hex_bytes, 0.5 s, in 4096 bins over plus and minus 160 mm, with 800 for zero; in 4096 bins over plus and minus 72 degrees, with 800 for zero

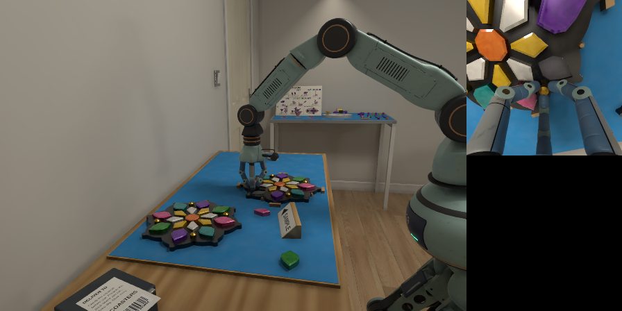R 58 396 1042, 1 100 0, -91 1 -40, 15, tips 0 -16 147, 14 8 146, -13 7 146. Base. Camera 433, -1 26 96, 100 3 0

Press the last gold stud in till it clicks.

8017FF791800800800DD680080080080D7FD8037F18057FF800800800
